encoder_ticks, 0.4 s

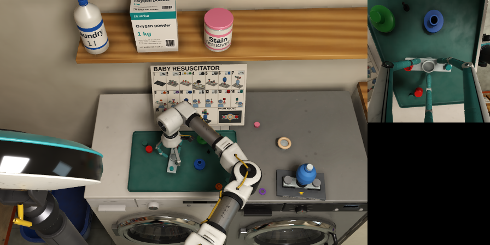R joints 81 35 -82 79 -100 90 79, 596 -126 42, 0 0 -100, -82 57 0, 52, tips 0 -32 200, 28 16 199, -28 16 200. Torso joints 362. Base. Camera -194 -260 1564, 54 5 -84, 4 -100 -4
2968,2442,1114,2950,915,3069,2945,52,0,-32,200,28,16,199,-28,16,200,362,0,0,2048

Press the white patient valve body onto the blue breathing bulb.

2968,2442,1114,2950,915,3069,2945,36,0,-24,200,21,12,199,-20,11,200,362,0,0,2048
